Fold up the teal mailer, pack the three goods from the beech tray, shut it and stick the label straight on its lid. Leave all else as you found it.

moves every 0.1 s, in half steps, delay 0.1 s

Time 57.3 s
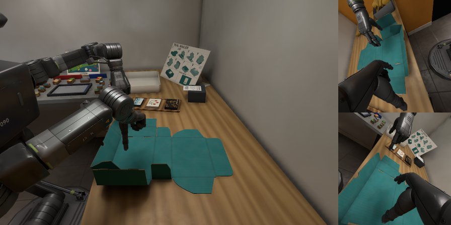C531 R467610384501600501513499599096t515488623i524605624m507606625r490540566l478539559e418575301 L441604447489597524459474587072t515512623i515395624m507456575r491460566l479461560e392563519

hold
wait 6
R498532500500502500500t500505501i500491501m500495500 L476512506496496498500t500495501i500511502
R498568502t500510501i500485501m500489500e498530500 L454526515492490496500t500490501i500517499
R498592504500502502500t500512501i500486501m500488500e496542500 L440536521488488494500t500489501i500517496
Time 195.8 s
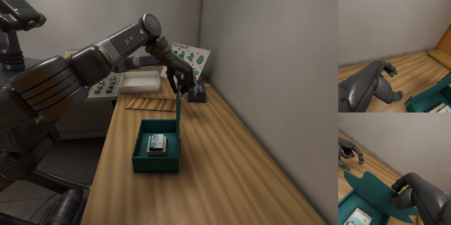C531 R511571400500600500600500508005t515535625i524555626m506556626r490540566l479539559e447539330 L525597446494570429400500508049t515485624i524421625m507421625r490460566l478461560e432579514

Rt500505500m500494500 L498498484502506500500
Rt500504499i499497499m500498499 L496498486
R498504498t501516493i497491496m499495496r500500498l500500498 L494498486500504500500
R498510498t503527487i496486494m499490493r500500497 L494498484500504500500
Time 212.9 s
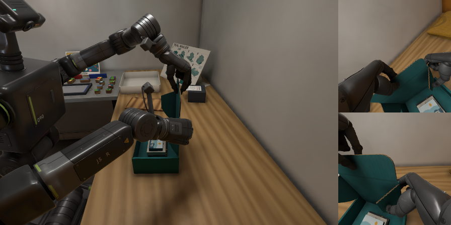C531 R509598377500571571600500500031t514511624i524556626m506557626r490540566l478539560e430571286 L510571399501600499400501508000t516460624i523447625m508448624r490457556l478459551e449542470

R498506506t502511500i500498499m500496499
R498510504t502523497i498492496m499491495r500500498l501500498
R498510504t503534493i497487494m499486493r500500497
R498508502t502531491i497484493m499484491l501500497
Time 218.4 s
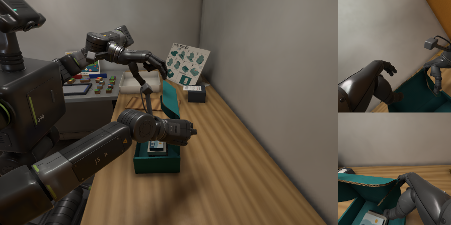C531 R508598377500571571600500500066t517499623i524579625m506579625r490541564l478540558e429570285 L492559399548587493414549514060t514490624i523415625m506416626r490460565l479461558e444539485

R494496498t501504500r500500502l501500501 L570480493505508538500i500501500l500500502
R494496498t499505500 L588496489505506538500
R492496488t498506501r500499501 L590518483506504532500
R490494472t498506501l500499501 L584538479506502524500e523518438
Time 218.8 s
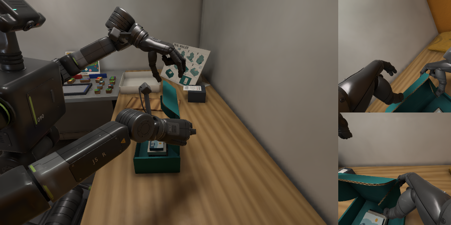C531 R508598376500571571600500500061t517503624i524579625m506579625r490541566l479540559e428570284 L507558396524597494405524520060t514491624i523416625m506416626r490460566l478461560e447540476

R487492458 L560540481504500514500
R487488452498498500500t499504500 L528522490
R491486440494490500500t499503500
R503476426490482500500t499504500 L498500504
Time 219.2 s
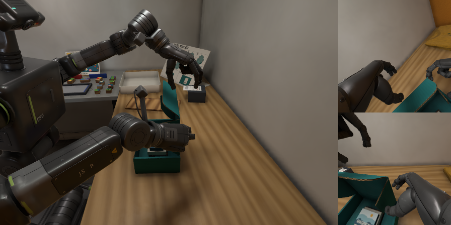C531 R506596365498572570600500503056t515508624i524579625m506580625r490540566l479539559e422570280 L515563393517598496404517520060t514491624i523416625m506416626r490460566l478461560e450542470

R509474422488474498500t500504500
R511478430486468496500t500505500 L498502502500500500500
R509490446486466492500 L498500502
R504500466486464490500
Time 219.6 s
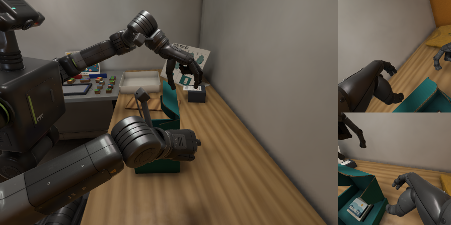C531 R508593351487577562597498522051t515513624i524579625m506580625r490540566l479539559e422571279 L515564393517598496404518520060t514491624i523416625m506416626r490460566l478461560e450542470

R500510478486464488500
R500510484486464488500
R500512484486464488500
R502512482486464486500
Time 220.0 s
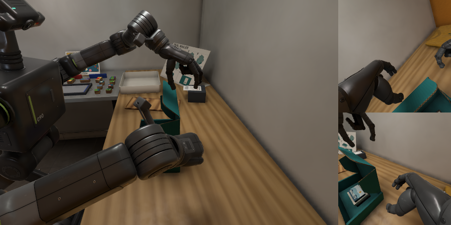C531 R508595346479584550589494546051t515514624i524579625m506580625r490540566l479539559e425573282 L515564393517598496404518520060t514491624i523416625m506416626r490460566l478461560e450542470

R500512482486462486500
R500512482486462486500
R500508488490472490500
R498504494494486496500
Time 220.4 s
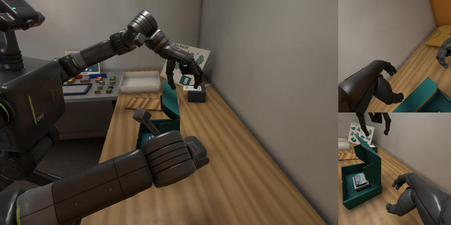C531 R508598341476590538574492567051t515514624i524579625m506580625r490540566l479539559e430574286 L515564393517598496404518520060t514491624i523416625m506416626r490460566l478461560e450542470

R498498500
hold
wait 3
R498496504 L498498504
hold
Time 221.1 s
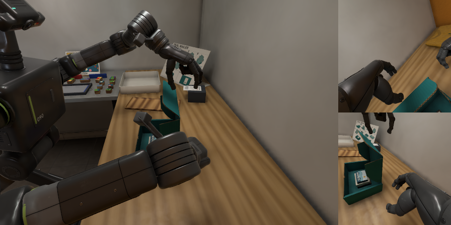C531 R508598341476590537573492568051t515514624i524579625m506580625r490540566l479539559e430574287 L515564393517598496404518520060t514491624i523416625m506416626r490460566l478461560e450542470

hold
hold
R510508520498484494500t500502500i500497500m500497500 L482514508500498500500
R521518536496470488500t500508500i500492500m500491500e543502545 L464530511500494500500
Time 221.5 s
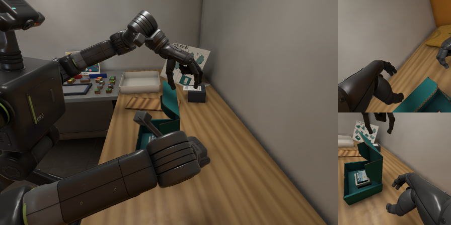C531 R509599342476590535571491570050t515514624i524579625m506579625r490540566l479539559e432574288 L514565394517598496404518520060t514491624i523416625m506416626r490460566l478461560e450542471

R527524548496462486500t500512500i500488500m500488500 L450534511
R527522544496462486500t500511500i500488500m500488500 L446526507500498496500e496502526
R527520542496462484500t500509500i500495500m500495500 L440518501
R525524542494462484500t500503500i500496500m500496500 L438522499500500494500t501500500
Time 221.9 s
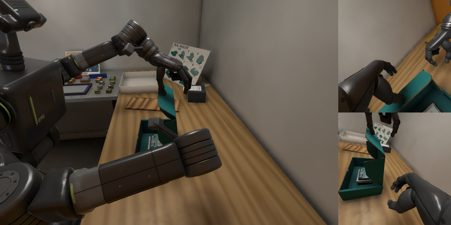C531 R515604351477594527548487587025t515526625i524566625m506566626r490540566l479539559e442574301 L504571395519598496404520518059t515490624i523416625m506416626r490460566l478461560e449543477

R525526544494462484500t500499500i500499500m500499500 L442528499498500494500
R525528550496462486500t500505499i500496500m500495499r500500499 L446534499498500492500
R519532562498464486500t500502500i500499500m500499500r500500501 L446536501498500492500t501502500
R509536576498466486500t500505499i500498499m500498499r499500500 L448536501498500492500
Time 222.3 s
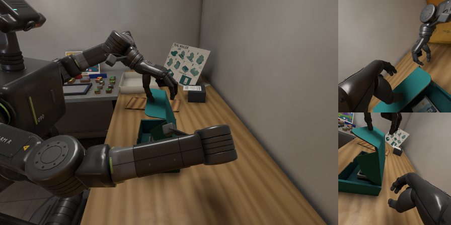C531 R521610360480596519523486596018t515530624i524563625m506563625r490540566l479539559e451574321 L493577395525597495405525517058t515489624i523416625m506416626r490460566l478461560e448546480

R497540582498474486500t500499500i500501500m500502500r500500501 L452540501498500492500t501503500e502514510
R489540586500482488500t500499500 L458546499498500490500e504516506
R485540582502486492500 L460550499500500490500t500503500e506520502
R485538580504488494500 L464548499500500490500e506518496
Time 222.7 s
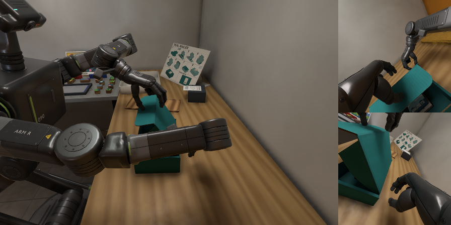C531 R520619377485598516507485599020t515530624i524564625m506564625r490540566l479539559e454578330 L484586395531595494407532517060t516491624i523416625m506416626r490460566l478461560e449549481

R487532570502490496500 L476530500t500502500e504510498
R487530562502492496500 Le502506498
R489528556500494498500 Lt499501500
R489524550500496500500
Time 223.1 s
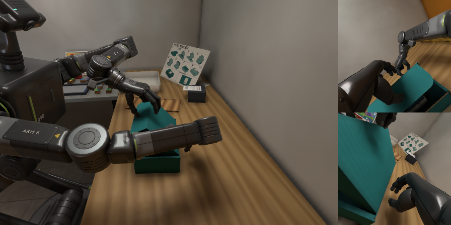C531 R518626390486598517500483599020t515529624i524564625m506565625r490540566l479539559e454581338 L482590394533594494407534517061t516492624i523416625m506416626r490460566l478461560e449550481

R492516534500498500500
Lt499500501
Lt499499501
hold
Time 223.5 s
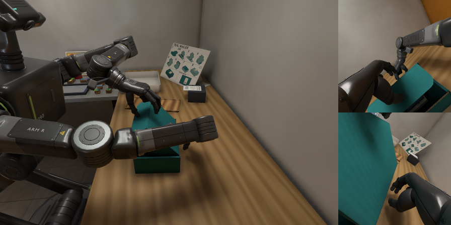C531 R517628394486598517499483599020t515529624i524564625m506565625r490540566l479539559e454582341 L482590394533594494407534517062t515493625i523416625m506416626r490460566l478461560e449550481

Lt499498500
hold
Lt499497499
R496498498
hold
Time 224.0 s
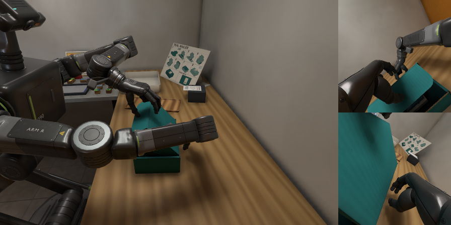C531 R517628394486598517500483599020t515529624i524564625m506565625r490540566l479539559e454582341 L482590394533594494407534517061t515491625i523416625m506416626r490460566l478461560e449550481

R496498498
hold
hold
R482498500 L490514502
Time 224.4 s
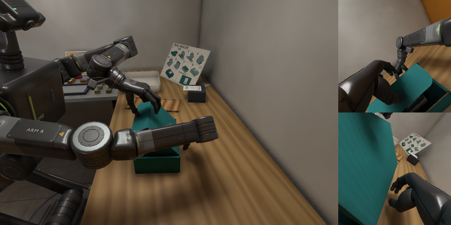C531 R517628394486598517500483599020t515529624i524564625m506565625r490540566l479539559e454583340 L482590394533594494407534517060t515491624i523416625m506416626r490460566l478461560e449550481

R468500500 L480528502498500496500
R472502498e493512450 L480538500498500494500t500499500
L488538498498502492500
L500540502498500490500
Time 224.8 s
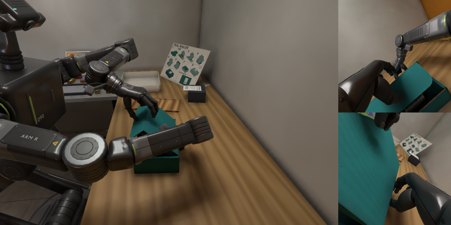C531 R513628393487598517500483599020t515529624i523565625m506565625r490540566l479539559e453585331 L479596394536593493408537517060t514491624i523416625m506416626r490460566l478461560e451553480

L506542502498500488500
Ri501500500 L510542502498500488500
L512542500498500488500t500497501e506528498
L510542500t500496501e504524494
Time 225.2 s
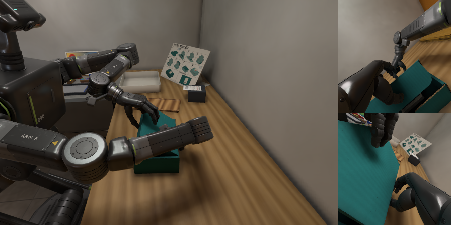C531 R513628394486598517500483599020t515529624i523564625m506565625r490540566l479539559e453585331 L481604395543590492411543516063t515493624i523416625m506416626r490460566l478461560e452559480

L504542500
L498540500500500502500t499491501
R494500502 L496540500502500508500t499489501
L498524500t498488500
